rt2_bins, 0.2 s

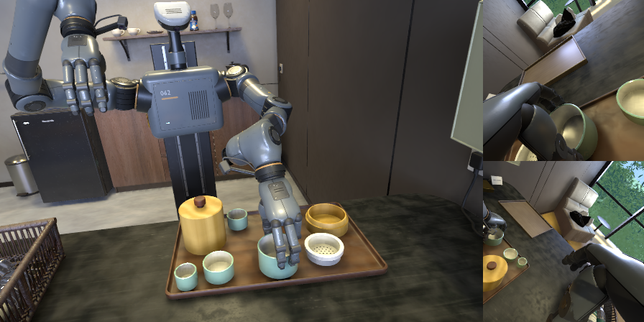R 570 -214 362, 0 0 -100, 100 0 0, 96, tips 17 -13 122, 29 106 123, 6 107 125, -18 107 121. L 780 84 60, 0 0 -100, -100 -1 0, 76, tips 17 -1 124, 28 -94 125, 6 -94 124, -13 -40 64. Camera 1235 -99 453, -89 24 -38, 29 95 -7

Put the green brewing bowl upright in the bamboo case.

0 128 128 128 128 128 128 0 128 128 128 128 128 128 128 128 128 128 128 128 126 129 139 128 128 128 92 128 128 128 128 128 128 128 129 128 128 128 127
